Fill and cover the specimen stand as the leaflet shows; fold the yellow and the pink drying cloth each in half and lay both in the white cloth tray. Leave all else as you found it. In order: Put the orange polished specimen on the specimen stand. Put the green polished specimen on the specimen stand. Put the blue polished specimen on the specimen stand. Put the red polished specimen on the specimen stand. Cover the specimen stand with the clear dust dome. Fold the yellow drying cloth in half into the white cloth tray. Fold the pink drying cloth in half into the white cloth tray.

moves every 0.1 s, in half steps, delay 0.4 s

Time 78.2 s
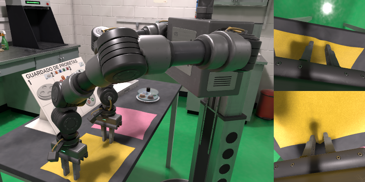C521 R474633440500600499409500542023e463533492 L449633389499600500410500543033e492525365

L498506498500498500490
L500506498500498500490
L500506498500500500493
L500506498500500500493
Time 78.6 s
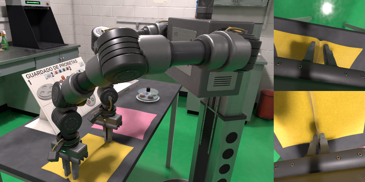C521 R474633440500600500409500542006e463533492 L449633389499600499410500543024e492525365

hold
hold
hold
R498504502 L500504498
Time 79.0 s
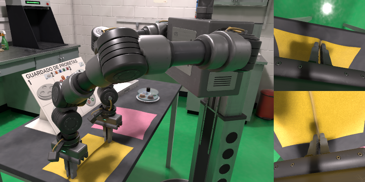C521 R474633440500600500409500542006e463533492 L449633389499600499410499543004e492525365

L500502498
R498502502
R498500502 L500500498
hold
R498498502500500500495 L500498498500500500495
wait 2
L500498500
hold
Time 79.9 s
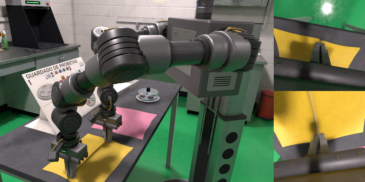C521 R474633440500600500409500542006e463533492 L449633389499600500410499543003e492525365

hold
hold
hold
hold
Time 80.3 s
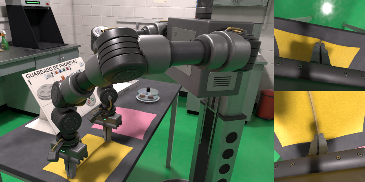C521 R474633440500600500409500542002e462533492 L449633389499600500410499543003e492524365

R500476500 L500478500
R500450502 L500450502502500498500
R497420505 L497422507
R494408513502498498500e494422520 L496408513
R477400529502490498500 L496400521498490500500
R460404548502480500500 L498404531500478500500
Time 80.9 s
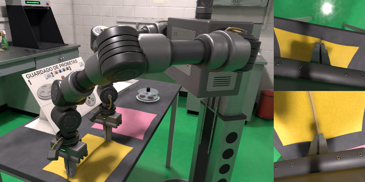C521 R473630440500600500409500542002e462532492 L449630388499600500410499543003e492523365

R437410565500464500500 L502410544500464500500
R419420578500452500500 L508420553500454498500
R404430583500444500500 L512428563500446498500
R398434584502440500500e499438580 L516434572500440500500
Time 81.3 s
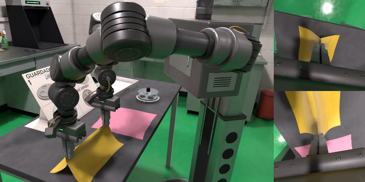C521 R471612444500600500408500538002e461518497 L448612391499600500408500539003e494512364

R397438579502440500500e504444564 L517438578500440500500
R398438572500440500500e510446551 L516440583500440500500
R404440565500444500500 L512440587500444500500
R414444559500450502500 L506444586500450500500e494458564
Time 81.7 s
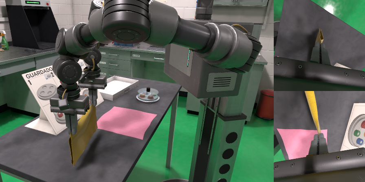C521 R454596459500600499400500506002e458504514 L450596402500600500400500508003e495503367

R434452549500466502500 L499454571500466498500e496458564
R460466538500480502500 L493466550500482500500e497470549
R481480520 L493480526502492500500
hold
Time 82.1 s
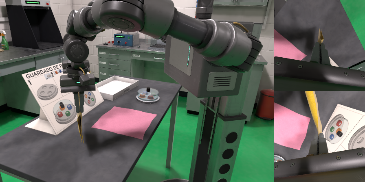C521 R435584473501600500405501468002e459494525 L453584419499600500405499469003e493497375

hold
hold
R500500502
hold
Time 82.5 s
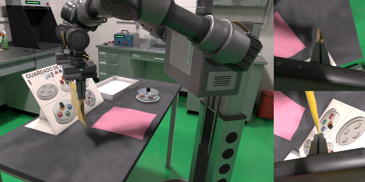C521 R427578479500600500410500456002e461489528 L452578428500600500410500457003e493491385

L500500502
R500500502 L500500502
hold
hold
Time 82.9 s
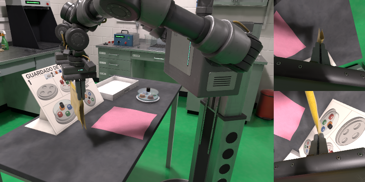C521 R427578479500600500410500456002e461489528 L452578427500600500410500457003e493491384

hold
B499500499
B494500491
B485500476
R503498504500500500500 L505498503498500500500 B474501458
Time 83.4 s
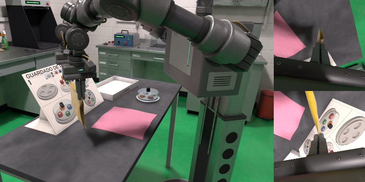C521 R427578479500600500410500456002e461489529 L452578428500600500410500457003e493491385

R508496509 B464502443
R508494511 L508494511 B457503433
R508496509 B455503430
B454503430
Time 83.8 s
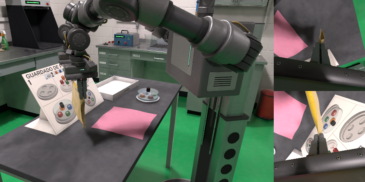C521 R430579485500600500408500460002e465489532 L453579433501600501408501461003e493491387

B459502438
B466502448
B475501461
R493502497 B485501478
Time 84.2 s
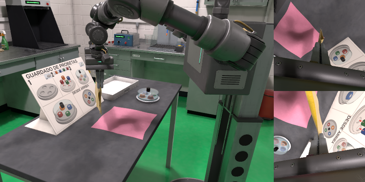C521 R451578515500600500403500476002e494489555 L464578459500600499403500477003e495491408

L495502497 B497500491
R493502493 L493504493 B509500487
B520500474
R494504503 L494504503 B529499459
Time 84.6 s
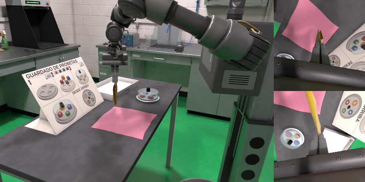C521 R475578537499600500400499492002e523489570 L479578480500600499400500493003e500491424

R498504511 B538498444
L500500510 B545498434
R501502508 B550497429
L500500500 B554497423
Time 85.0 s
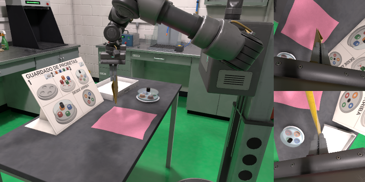C521 R473578543500600501400500497002e524489573 L474578486500600500400500498003e496491429

B554496423
R500500502 L500500502500502500500 B553497425
R503498504500502500500 B550497428
B545497437
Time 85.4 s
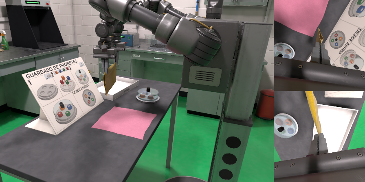C521 R471578575500600500401500517002e526489592 L461578519500600500402500518003e473491456

B537498446
R501498496 B528499462
L502496491 B518499475
R500496492 B508500488
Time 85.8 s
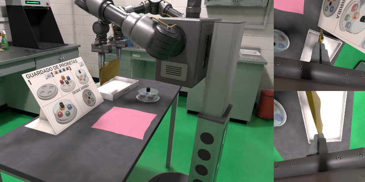C521 R473579605500600500406500535002e533489614 L453579551500600500407500536003e451491492

R501496494 L500496492500498500500
R501496494
hold
hold
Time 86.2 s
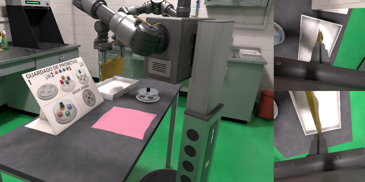C521 R479579625500600500412500547002e538489626 L451579574500600500412500548003e442491515

hold
hold
L502500498
hold
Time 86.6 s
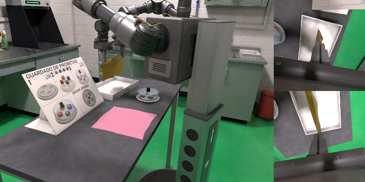C521 R479578624500600500412500547002e538489626 L452578573500600500412500547003e442491515

hold
hold
hold
R480512512 L480512512
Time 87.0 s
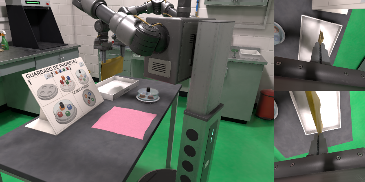C521 R479578624500600500412500547002e538489626 L452578573500600500412500547003e442491515

R460526526 L460528526
R436544539 L436544539
R426552549 L425552547
R431548544 L431546542
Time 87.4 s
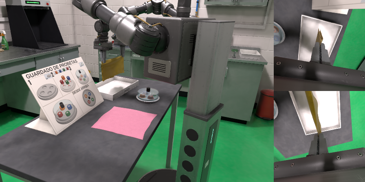C521 R479578624500600500412500547002e538489626 L452578574500600500412500547003e442491515

R447536532 L447534534
R473516517e467540476 L473516517
R491504506
L500498500
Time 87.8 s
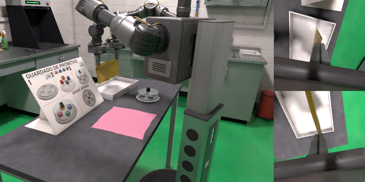C521 R466587632501600499412501547002e528497620 L439587581501600499412501547003e443497521

hold
hold
hold
hold
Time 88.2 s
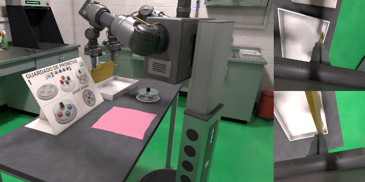C521 R461590635500600500412500547002e520506615 L434590584500600499412500547003e446503526

R500498498 L500500498
hold
hold
hold
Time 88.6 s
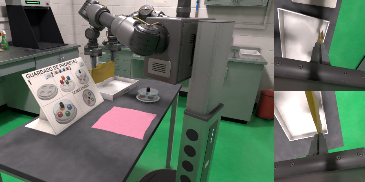C521 R461590635500600500412500547002e520506615 L434590585500600500412500547003e446503526

hold
hold
hold
hold
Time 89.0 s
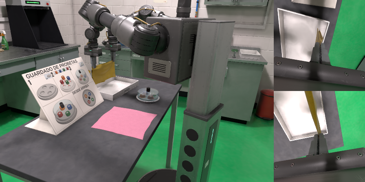C521 R461590635500600500412500547002e520506614 L434590584500600500412500547003e446503525

hold
hold
R495524505 L495524505
R493548507 L493548507
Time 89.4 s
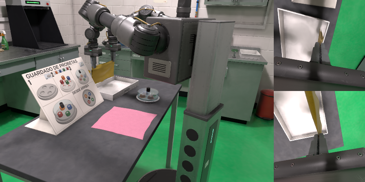C521 R461590635500600500412500547002e520506614 L434590584500600500412500547003e446503525

R502568502e496552511 L503566504
R519566494 L517564495
R545552481 L541552480
R561534470 L561536468
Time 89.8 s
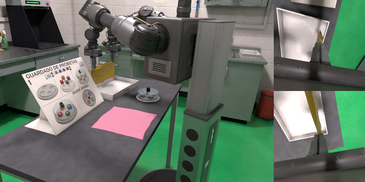C521 R460593635500600500412500547002e519507614 L434593585500600499412500547003e446503526

R566526463 L568528463
R566532461 L566534463
R562542464 L560542464
R561546468 L559546466
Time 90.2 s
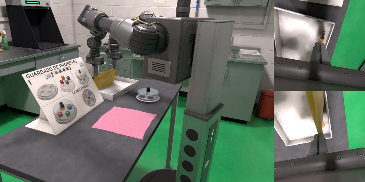C521 R465605633500600500412500547002e522514620 L438605583500600499412500547003e444511526

R560550470 L557550469
R556554471e529526525 L556554471
R548560473e519532517 L550560472
R542564476e515536513 L542564476
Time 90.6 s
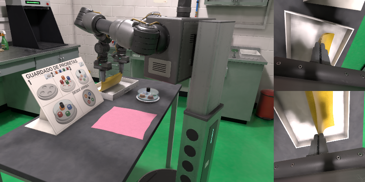C521 R478611626500600500412500547002e533516631 L451612576500600500412500547003e440513523

R531558482 L531558482
R522548488 L520546488
R511528494 L511528494
hold
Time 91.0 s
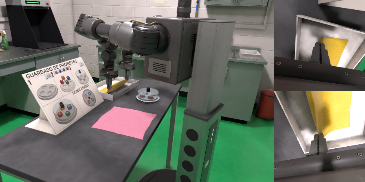C521 R488623621500600500412500547002e539521636 L461623570500600500412500547003e439521523

R500500500
hold
hold
R500500500500500500522 L500500500500500500522
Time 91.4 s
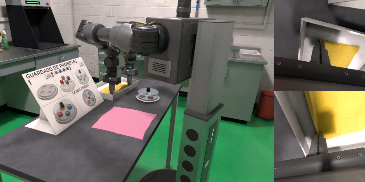C521 R492631619500600500412500547002e540527637 L465631568500600500412500547003e440528524

hold
hold
hold
hold
hold
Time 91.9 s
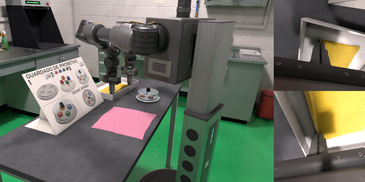C521 R492631619500600500412500547004e540528637 L465631568500600500412500547003e440528524

R500486500 L502488500
R500462500 L502468500
R502434489 L497442494
R506414468 L491422487
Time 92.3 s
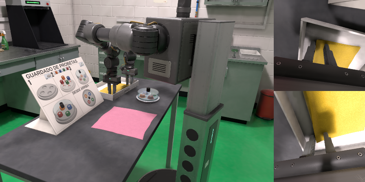C521 R492631619500600500412500547024e540528637 L465631568500600500412500547025e440528524

R512420443 L480422471e475434464
R515444418 L469440453e469444453
R518474411 L463464444
R514490424 L466484449
